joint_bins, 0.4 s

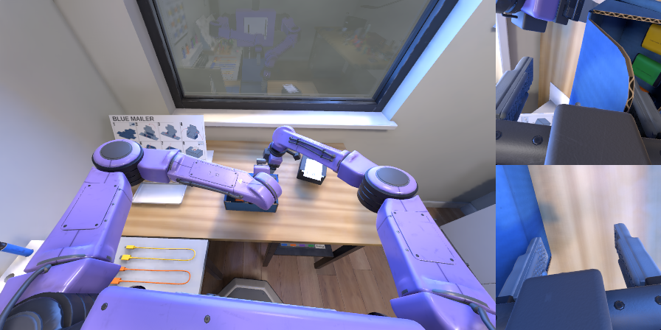R joints 84 14 80 58 -59 -78 -30, 625 -42 79, 7 21 -98, 100 5 8, 75. L joints 92 20 78 116 -107 -108 48, 500 -6 186, 75 3 -67, -67 -3 -75, 94. Torso joints 771. Base. Head 5 50. Camera 125 7 683, 64 6 -76, 9 -100 0

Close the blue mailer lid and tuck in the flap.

128 129 128 130 127 129 129 205 115 123 113 120 100 134 135 254 128 128 128 128 128 128
